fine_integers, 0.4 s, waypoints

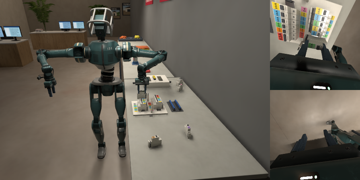R 330 -413 145, -1 -1 -100, -100 0 1, 58. L 349 322 138, 0 0 -100, 1 -100 0, 43. Base. Camera 1630 165 752, -90 7 -42, 8 100 0
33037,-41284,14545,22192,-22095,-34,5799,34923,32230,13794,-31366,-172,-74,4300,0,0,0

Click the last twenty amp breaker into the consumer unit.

33034,-41280,14547,22192,-22095,-33,5799,35198,32176,10120,-31437,-170,-133,3199,18,1,0
